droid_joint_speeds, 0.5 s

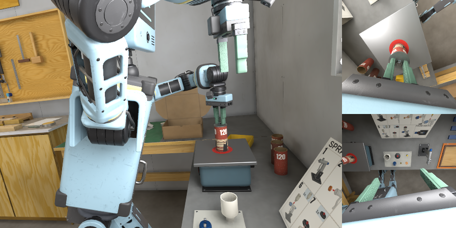R joints 6 134 46 102 -41 102 -140, 357 -298 514, 0 0 -100, 0 -100 0, 110. L joints 116 32 -85 110 99 -96 -63, 428 112 272, 0 0 -100, -62 78 0, 22. Torso joints 463. Base. Camera 194 -794 531, 2 98 -21, 99 -5 -12

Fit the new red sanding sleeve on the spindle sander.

[0.01, 0.00, 0.00, 0.00, 0.00, 0.01, 0.00, 0.00, -0.06, -0.01, 0.09, 0.00, -0.04, -0.07, -2.17, 0.80, -0.002, 0.000, 0.000, 0.000]
